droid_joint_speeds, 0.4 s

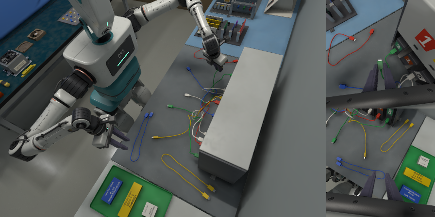R joints 138 101 -116 141 95 -91 21, 326 -332 171, 31 13 -94, 38 -92 0, 30. L joints 112 36 -121 90 88 -82 118, 547 297 112, 15 34 -93, 91 -40 0, 16. Torso joints 321. Base. Camera 712 -481 968, -33 41 -85, 88 46 -13

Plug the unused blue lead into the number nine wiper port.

[0.07, -0.17, -0.30, 0.09, 0.07, 0.27, -0.41, 0.76, 0.15, 0.06, 0.02, 0.27, -0.08, 0.12, -0.48, 1.00, 0.000, 0.000, 0.000, 0.000]
